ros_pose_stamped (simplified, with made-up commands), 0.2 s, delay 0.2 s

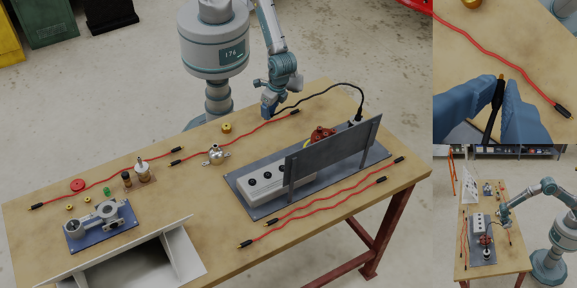R 628 -153 90, -16 -6 -99, -30 95 -1, 12. Base. Camera 1546 -911 1212, -59 33 -73, 54 84 -6
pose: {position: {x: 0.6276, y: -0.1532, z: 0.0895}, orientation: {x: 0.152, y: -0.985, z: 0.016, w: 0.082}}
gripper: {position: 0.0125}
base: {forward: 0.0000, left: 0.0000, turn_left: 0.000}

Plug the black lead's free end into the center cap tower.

pose: {position: {x: 0.7050, y: -0.1115, z: 0.1318}, orientation: {x: 0.124, y: -0.987, z: -0.030, w: -0.098}}
gripper: {position: 0.0000}
